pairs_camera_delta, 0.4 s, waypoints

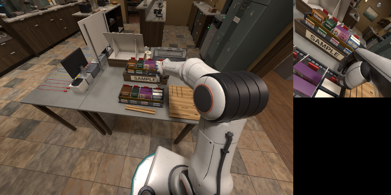R 110 -117 866, 0 64 77, 13 -76 64, 14, tips 21 49 177, 34 84 178, 9 84 178, -14 57 94, -31 55 84. Base. Camera 712, 0 -63 -77

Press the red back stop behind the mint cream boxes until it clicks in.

position x=+12 y=+12 z=-61 rotation rx=+0.4 ry=+0.3 rz=-0.1 grip=+46 thumb thumb_x=+1 thumb_y=-25 thumb_z=+0 index index_x=+0 index_y=+24 index_z=+1 middle middle_x=-1 middle_y=+23 middle_z=+0 ring ring_x=+0 ring_y=+0 ring_z=+0 little little_x=+0 little_y=+0 little_z=+0 | base forward=+0 left=+0 turn_left=+0.0
